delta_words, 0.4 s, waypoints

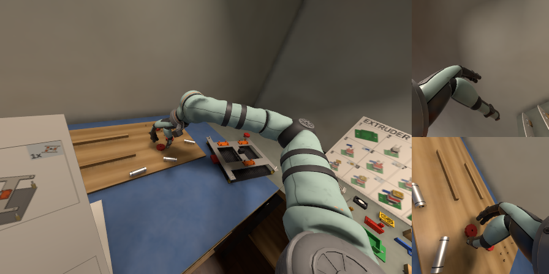R -85 333 394, 0 100 0, -90 0 43, 41, tips 13 13 105, 20 66 105, 5 66 105. L -573 22 -83, -55 71 44, 55 70 -45, 79, tips 12 7 104, 18 -85 106, 3 -85 105. Base. Head -42 20. Camera 378, 14 56 81, 97 -23 0

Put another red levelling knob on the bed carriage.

R down 21 away 1 open 1i500500500 L right 0 open 1t500500500i500500500m500501500 B500500500
